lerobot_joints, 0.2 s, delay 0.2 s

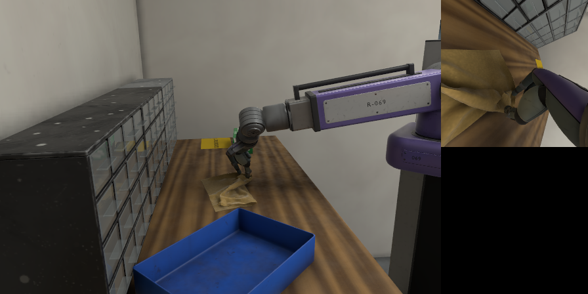R joints 52 80 37 -42 -72 53, 283 -502 33, -34 7 -94, -20 -98 0, 11, tips 15 27 122, 15 69 123, 7 36 86, -9 31 79, -18 32 70. Torso joints 673. Camera 1093 163 423, -70 -66 -28, -68 73 -3
{"j1.pos": 52.5, "j2.pos": 80.4, "j3.pos": 36.8, "j4.pos": -42.1, "j5.pos": -72.2, "j6.pos": 52.9, "grip.pos": 12, "thumb_x.pos": 15.4, "thumb_y.pos": 26.5, "thumb_z.pos": 122.3, "index_x.pos": 15.1, "index_y.pos": 68.9, "index_z.pos": 123.0, "middle_x.pos": 6.6, "middle_y.pos": 36.2, "middle_z.pos": 86.5, "ring_x.pos": -9.2, "ring_y.pos": 31.0, "ring_z.pos": 78.8, "little_x.pos": -17.9, "little_y.pos": 32.3, "little_z.pos": 69.8, "t1.pos": 672.9}

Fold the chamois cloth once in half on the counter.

{"j1.pos": 52.5, "j2.pos": 79.1, "j3.pos": 39.1, "j4.pos": -42.4, "j5.pos": -71.2, "j6.pos": 53.9, "grip.pos": 12, "thumb_x.pos": 15.2, "thumb_y.pos": 26.4, "thumb_z.pos": 122.6, "index_x.pos": 15.0, "index_y.pos": 69.4, "index_z.pos": 123.1, "middle_x.pos": 6.5, "middle_y.pos": 36.3, "middle_z.pos": 85.7, "ring_x.pos": -9.1, "ring_y.pos": 30.9, "ring_z.pos": 77.3, "little_x.pos": -17.8, "little_y.pos": 32.6, "little_z.pos": 70.5, "t1.pos": 672.9}
